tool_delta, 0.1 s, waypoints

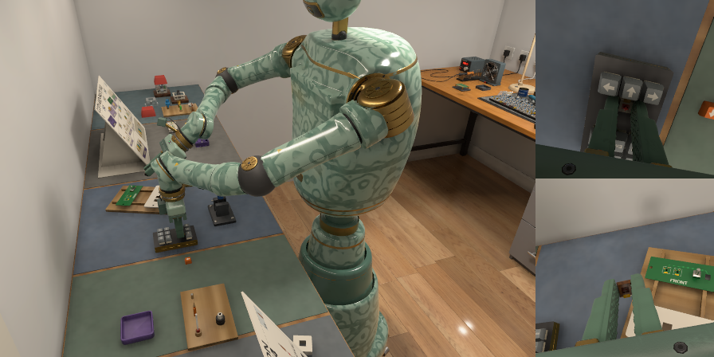R -367 618 1113, -76 58 -30, -37 1 93, 14. L -255 731 952, 3 100 1, 30 0 -95, 15. Base. Camera 1567, 0 50 86, 100 0 0

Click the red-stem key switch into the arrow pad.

R500500500499499500486 L499500507501501499485 B500500500
